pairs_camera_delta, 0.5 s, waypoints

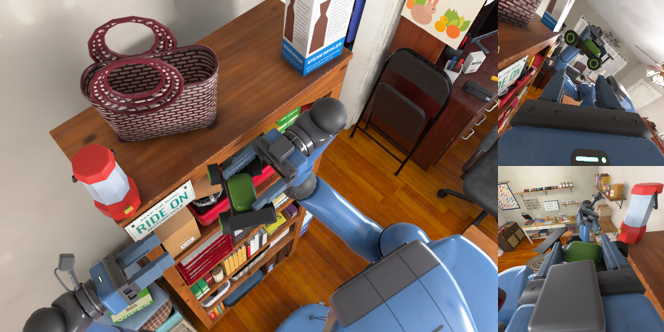R -11 42 743, -75 63 -21, -66 -69 29, 73. L -168 157 742, 78 -55 29, 55 38 -75, 57. Camera 2627, -2 -48 -87

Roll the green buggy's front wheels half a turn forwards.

R: position x=-41 y=+73 z=-23 rotation rx=-0.9 ry=-6.1 rz=-18.5 grip=-10 | L: position x=+0 y=+0 z=+0
